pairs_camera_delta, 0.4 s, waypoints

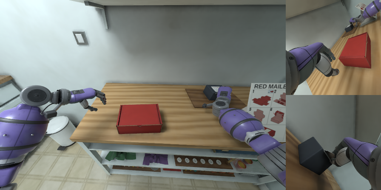R 559 -8 659, 71 11 70, 16 -99 0, 0, tips 15 42 123, 21 56 126, 4 53 124, -12 49 122. L -221 54 486, 25 58 77, -70 66 -27, 36, tips 15 -21 124, 21 -72 125, 4 -73 125, -13 -73 122. Base. Head -3 39. Camera 500, 0 -78 -63

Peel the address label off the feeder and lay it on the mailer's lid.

R: position x=-1 y=-9 z=-11 rotation rx=-0.2 ry=-0.1 rz=+0.1 grip=+1 thumb thumb_x=+1 thumb_y=+11 thumb_z=-4 index index_x=-1 index_y=-11 index_z=-4 middle middle_x=+1 middle_y=-3 middle_z=-2 ring ring_x=+0 ring_y=+0 ring_z=+0 | L: position x=+0 y=+0 z=+0 grip=+1 thumb thumb_x=+0 thumb_y=+0 thumb_z=+0 index index_x=+0 index_y=+0 index_z=+0 middle middle_x=+0 middle_y=+1 middle_z=+0 ring ring_x=+0 ring_y=+0 ring_z=+0 | base forward=+0 left=+0 turn_left=+0.0 | head pan=+0.1 tilt=+0.0
